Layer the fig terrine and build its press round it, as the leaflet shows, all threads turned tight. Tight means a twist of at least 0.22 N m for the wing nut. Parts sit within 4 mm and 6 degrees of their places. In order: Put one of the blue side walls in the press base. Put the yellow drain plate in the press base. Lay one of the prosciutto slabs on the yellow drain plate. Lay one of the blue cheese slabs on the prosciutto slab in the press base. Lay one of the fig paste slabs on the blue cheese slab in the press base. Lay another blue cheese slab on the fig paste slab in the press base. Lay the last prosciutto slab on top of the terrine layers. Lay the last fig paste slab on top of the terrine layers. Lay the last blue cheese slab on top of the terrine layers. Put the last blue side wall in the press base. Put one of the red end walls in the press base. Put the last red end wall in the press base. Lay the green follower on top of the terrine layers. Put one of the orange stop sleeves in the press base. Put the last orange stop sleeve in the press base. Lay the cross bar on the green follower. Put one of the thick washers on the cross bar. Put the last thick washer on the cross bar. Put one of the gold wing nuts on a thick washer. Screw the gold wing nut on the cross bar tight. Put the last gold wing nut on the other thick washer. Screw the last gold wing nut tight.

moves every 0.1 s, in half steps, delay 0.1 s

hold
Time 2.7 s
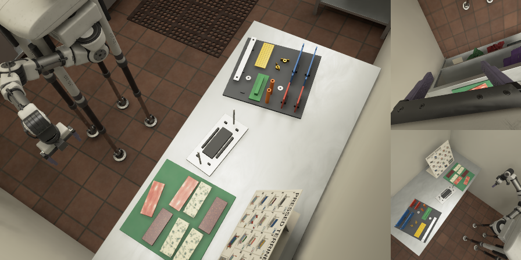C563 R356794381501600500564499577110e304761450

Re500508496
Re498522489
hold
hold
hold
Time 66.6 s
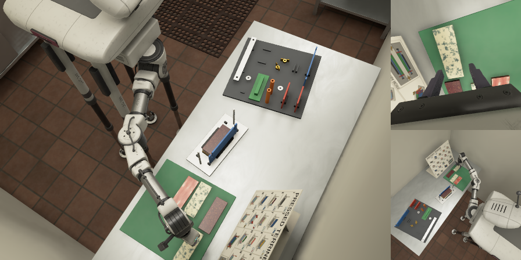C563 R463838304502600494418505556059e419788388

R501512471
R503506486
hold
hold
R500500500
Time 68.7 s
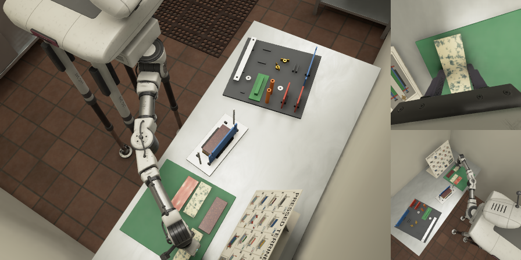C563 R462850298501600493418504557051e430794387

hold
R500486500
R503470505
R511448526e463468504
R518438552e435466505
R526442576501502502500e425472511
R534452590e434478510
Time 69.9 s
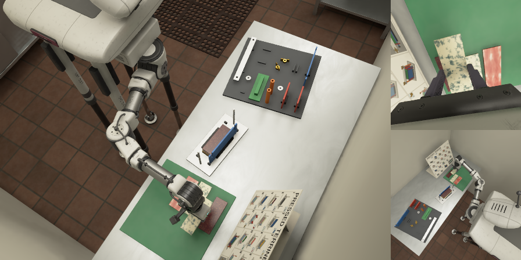C563 R475831327500600494419503558051e408784391

R540468600e490478506
R537468599503502501500e490484506
R537468599503502501500e498482504
R537470602503504501500e502480503
R537472602e502480503
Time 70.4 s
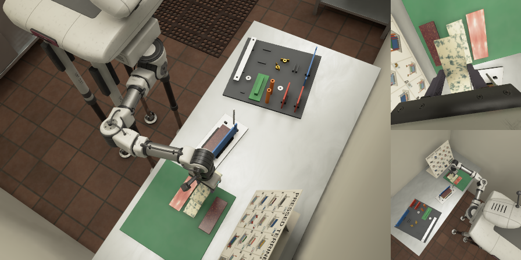C563 R486822355499600495420502561051e405778393

R532470602e507478503
R529472604503502501500e508478502
R523474606e511478503
R518476606501502502500e511476503
R509480607500504500500e505480504
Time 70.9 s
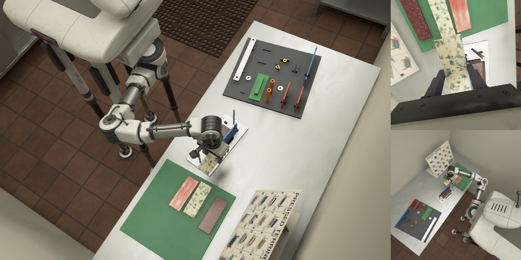C563 R493815379498600496422501562051e406773393

R503486608e505480504
R497506605503502501500e504490502
R491530597503502501500e500500500
R490558567503502501500e495518496
R491578539e493532493
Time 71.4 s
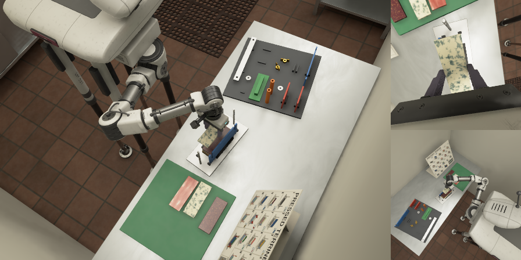C563 R493815406497600496423501564051e407770394

R494580513e495538491
R497566499e496534493
R499546494e495524496
R497528495
R498512497
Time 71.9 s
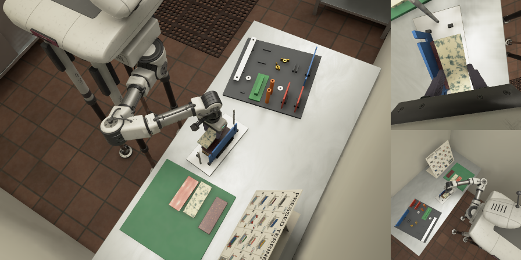C563 R492832410497600497423500564051e406777392

R500504500
hold
hold
R505512497
R510522496500502500500
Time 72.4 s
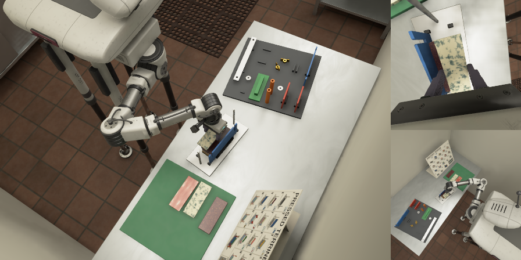C563 R492834410497600497423500564051e406778392

R508524498
R503518501502500499504
R500510500
R500502500500500500500
hold
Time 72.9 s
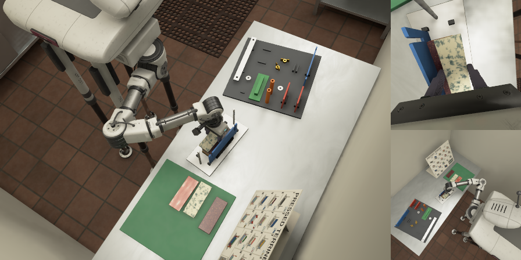C563 R493839410497600497424500564054e407781391

R500500500
R501500497496500493500
R502498496493500485500
R503496498488500477500e459506513
R505496497485500472500
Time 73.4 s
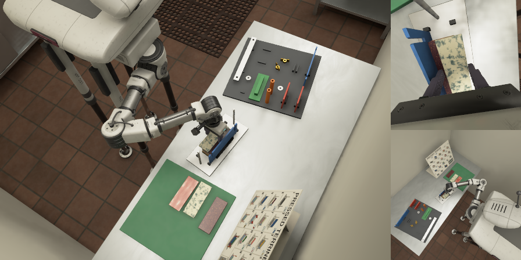C563 R493839409502600495424505565055e404782392

R503496498484498474500
R503498498490498483500
R501498497495500491500
R502500499
R500500500
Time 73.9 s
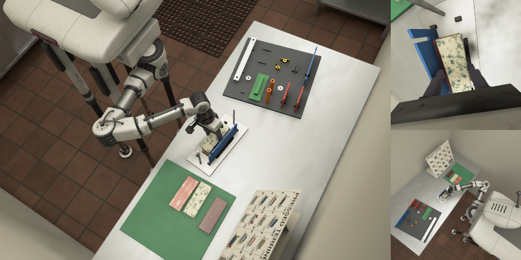C563 R494838409520597484426525562055e396785395

R500500500500500500475
hold
hold
hold
hold
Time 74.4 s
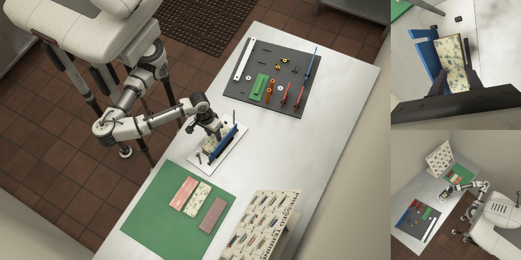C563 R494838409520597484426526563036e395785395

hold
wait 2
R495490503
R491476505500500500528
R489448497502498503500
R486428485503498505500e492464510
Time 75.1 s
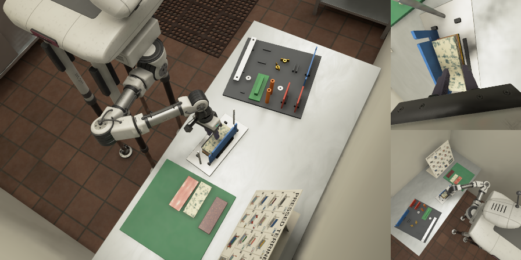C563 R493832409519597485426525562030e394783396

R474432457505496509500e479470515
R459452434506496510500e465488519
R451480417508496509500e460508520
R448504412507498507500e464520518
R448520412504498507500e467526515
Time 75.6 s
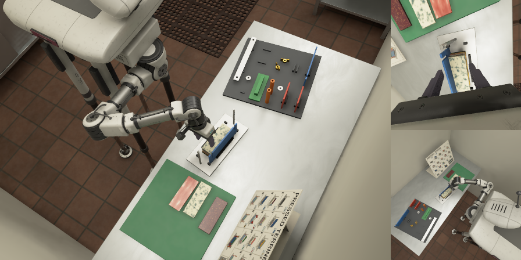C563 R484822394513599490423517561058e388779400

R448526412504498507500e471526513
R448528412504498507500e479520511
R447528410502498508500e482516509
R448526412502496508500e487516506
R448526412504496507500e492516502
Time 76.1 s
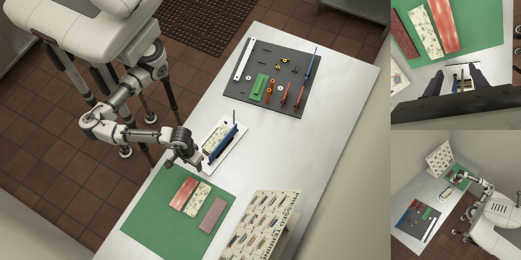C563 R470829371508600494421509560058e382785403

R448528412504498507500e502510499
R448528412503498505500e503506498
R453526416504498507500
R456522421502498508500
R463524436501498506500
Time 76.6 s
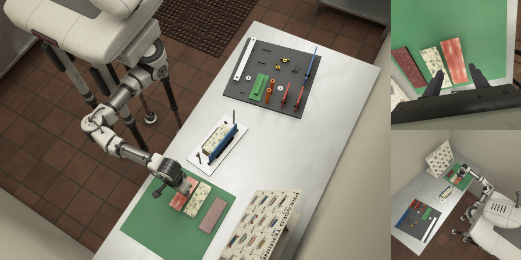C563 R455837347501600500418501558058e383789402

R471522450
R482518467
R489514479500500500500
R494508490
hold
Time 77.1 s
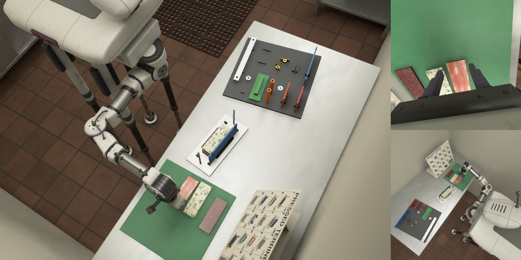C563 R450841339500600500418500557058e385792400

hold
hold
R494520494e497500502
R489540490
R490544492
R498536497
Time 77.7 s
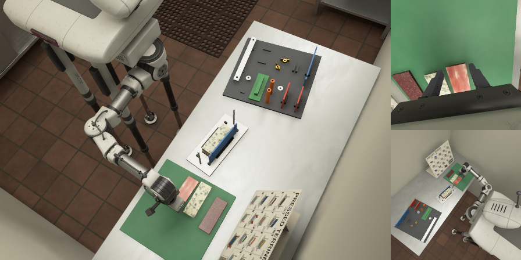C563 R449846338500600500418500558058e384794401

R498520501500502500500
R495508508500508500500
R493502511500512500500
R493500516500514500500
R492500514500514500500
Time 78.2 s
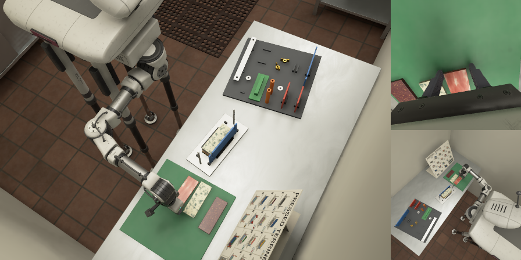C563 R448850339500600500421500561058e383795401

R493500511500512500500
R495500508
hold
hold
hold
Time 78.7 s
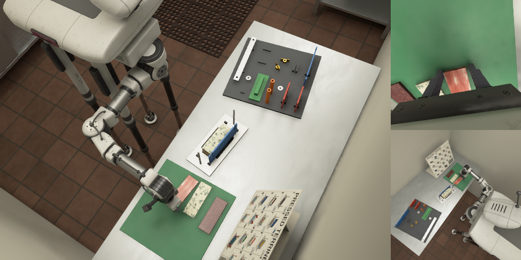C563 R447850341500600500426500567058e381796403

R507500503501496502500
R514500508501492502500
R524500523
R531500535e498496501
R535500542e500496500
R535500542e502498499
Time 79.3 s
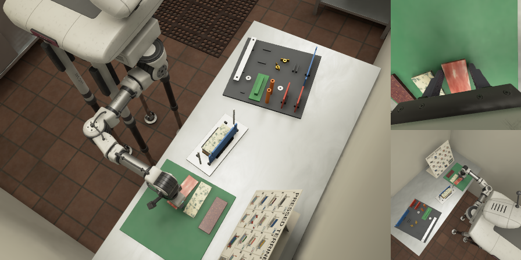C563 R451850346500600500424500565058e382796402

R530502538e501502497
R525500529e502500499
R515500517
hold
hold
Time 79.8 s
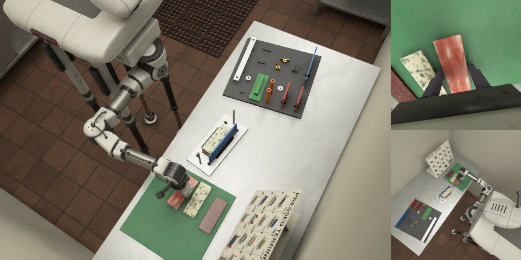C563 R458850354500600500424500565058e382795402

R499500498500500500491
hold
R500500500
hold
hold
hold
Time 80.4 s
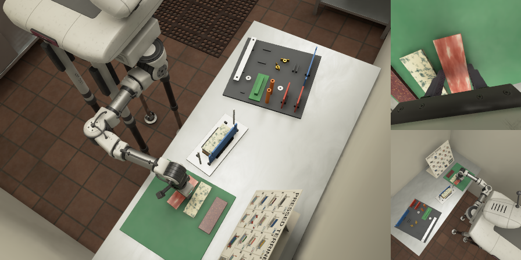C563 R458850354500600500424500565051e382795402

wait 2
R500486500
R497472507
R486466534
R471466567
R460470588e440482548
R458474596
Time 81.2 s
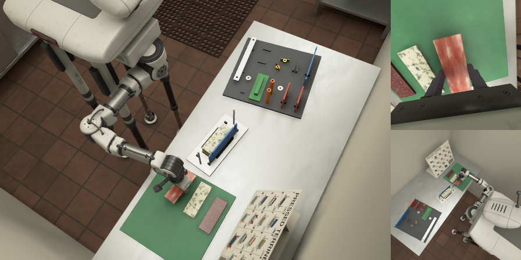C563 R454843363500600500424500565051e374792408

R456478600500500500500
R459478601
R467480603e450490556
R481478603e464486545
R513478598e489480516
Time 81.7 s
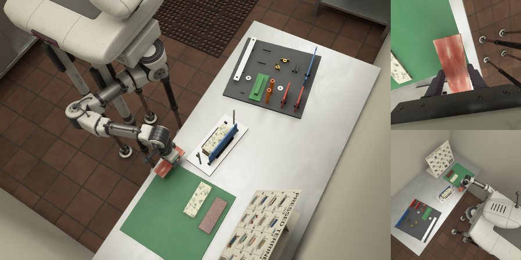C563 R445837389500600499424501565051e361790423

R544480588e517476482
R576482566
R595486545
R607488526
R610492515e602470418
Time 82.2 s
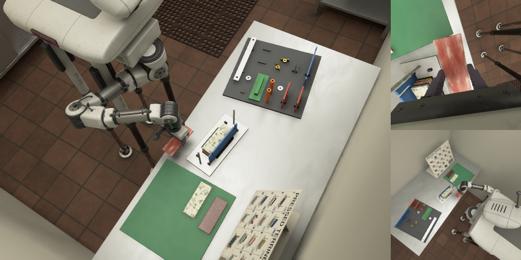C563 R458833406500600500424500565051e369784414

R607494509e607472430
R600496509e601478443
R584498507e589486457
R567500506e568492470
R545504505e547498481
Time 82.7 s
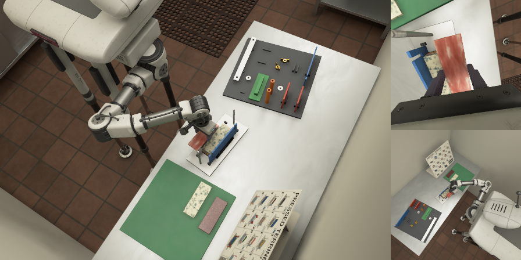C563 R484831409499600500424499565051e396778396

R529506506e530500488
hold
hold
R500500500
hold
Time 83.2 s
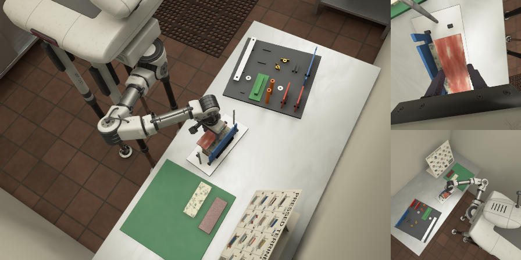C563 R491832410499600500424499565051e403778393

R502502499
R506512501
R510522501
R508524502
R504518500500500500504
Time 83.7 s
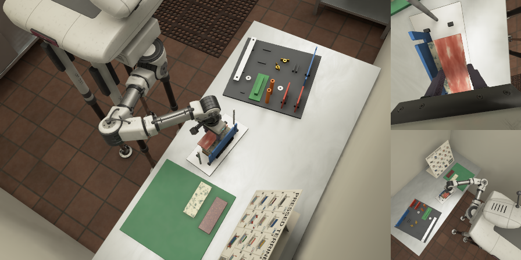C563 R492835410500600500424499565051e404779393

R500510500
R500504500499500498500
R502500499496500493500
R503498498490500487500
R502496496485500479500e464496515
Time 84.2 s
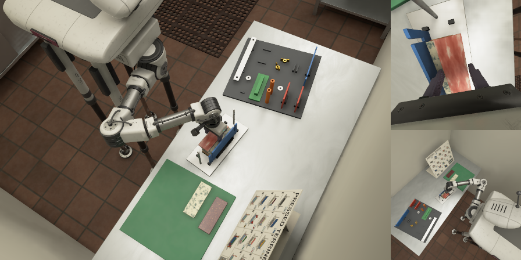C563 R493837410503600498424503565055e403781393

R504494495480500475500
R504494495482500478500
R503496498488500484500
R502498499495500491500
R500498500
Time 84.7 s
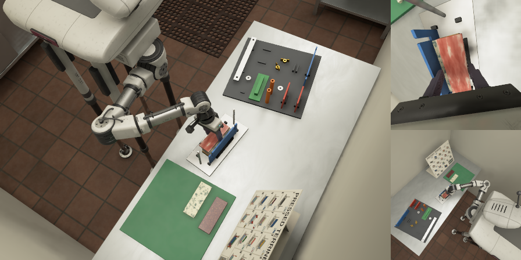C563 R494836409519597485426524563055e396781396

hold
R500500500500500500474
hold
hold
hold
hold
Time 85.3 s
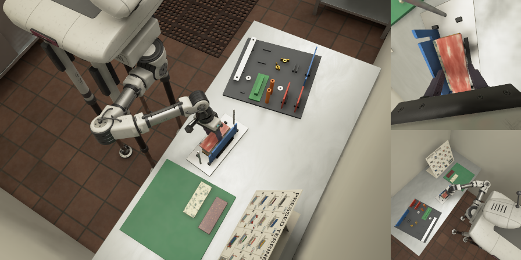C563 R494836409520597484426526563039e395782396

hold
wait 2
R497490502
R493476504500500500529
R494454494501498502500
R500436477503498505500
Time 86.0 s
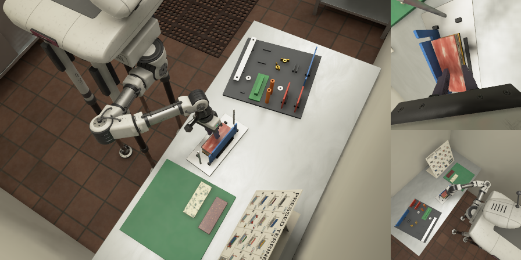C563 R493834409520597484426526563029e394781397

R508430448504496507500
R514438428505496509500
R520458410505496509500e528480492
R525480403505496509500
R526502397504496507500
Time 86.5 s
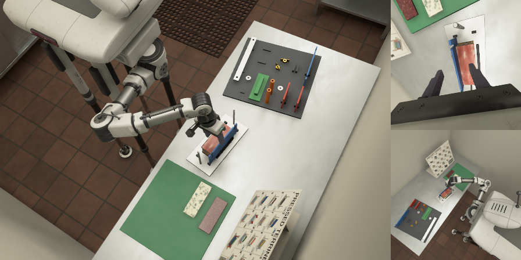C563 R496818395515598489423519561058e398775396

R522516395502496508500
R512524394502496508500e536512485
R503528395504496507500e532512487
R494532395503496505500e526518489
R487538398503496505500e526522489
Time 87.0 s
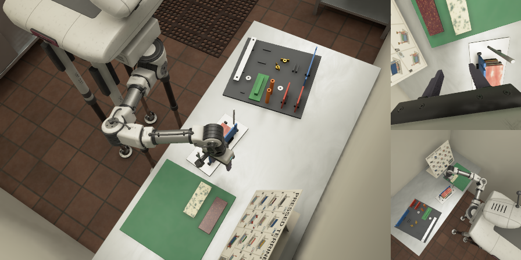C563 R500822368509599494420510559058e408778392

R477542401502496508500e523522491
R471544403502496508500e521524492
R467544408504498507500e525522491
R467542415504498507500e530518491
R473538430503498505500e526518493
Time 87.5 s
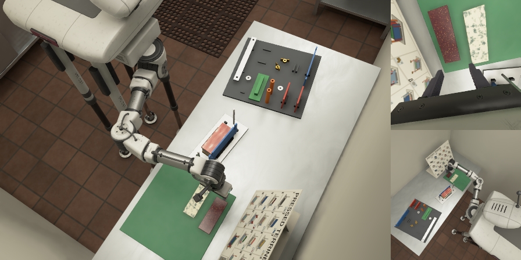C563 R492833340502600499417502556058e416784389

R480534444500498504500e523514495
R486526462
R493518476
R495510489
hold
